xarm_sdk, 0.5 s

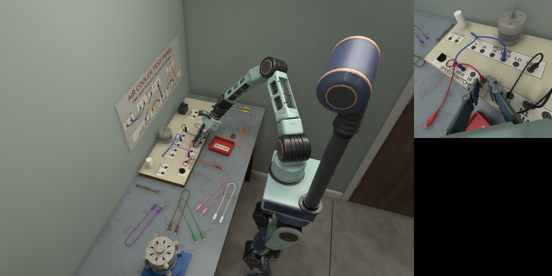R 527 -215 62, 44 43 -79, 69 -73 -1, 22. Base. Camera 89 813 1245, 24 -65 -72, -95 -32 -2
arm.set_servo_cartesian([527.3, -215.1, 61.6, -179.3, -38.2, 43.1])
arm.set_gripper_position(135)
base.move(0.0, 0.0, 0.0)

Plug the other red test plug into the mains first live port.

arm.set_servo_cartesian([514.5, -227.2, 136.3, -179.7, -37.2, 43.3])
base.move(0.0, 0.1, 0.0)
